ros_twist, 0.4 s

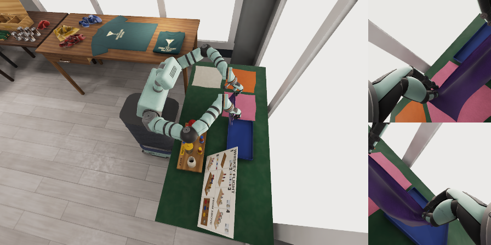R 661 -71 161, -1 1 -100, 100 0 -1, 0, tips 14 34 103, 17 45 105, 4 46 104. L 667 123 161, -1 0 -100, -100 -1 1, 0, tips 14 -31 104, 22 -40 105, 4 -39 105. Base. Camera 516 -686 1129, -16 46 -87, 98 21 -6

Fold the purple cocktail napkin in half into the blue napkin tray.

right_twist: {linear: {x: -0.003, y: 0.005, z: 0.002}, angular: {x: 0.00, y: -0.01, z: 0.00}}
right_gripper: {position: 0.000}
right_thumb: {thumb_x: 0.000, thumb_y: 0.000, thumb_z: 0.000}
right_index: {index_x: 0.000, index_y: 0.000, index_z: 0.000}
right_middle: {middle_x: 0.000, middle_y: 0.000, middle_z: 0.000}
left_twist: {linear: {x: -0.003, y: 0.005, z: 0.002}, angular: {x: 0.00, y: -0.01, z: 0.00}}
left_gripper: {position: 0.000}
left_thumb: {thumb_x: 0.000, thumb_y: 0.000, thumb_z: 0.000}
left_index: {index_x: 0.000, index_y: 0.000, index_z: 0.000}
left_middle: {middle_x: 0.000, middle_y: 0.000, middle_z: 0.000}
cmd_vel: {linear: {x: -0.001, y: 0.001}, angular: {z: -0.002}}
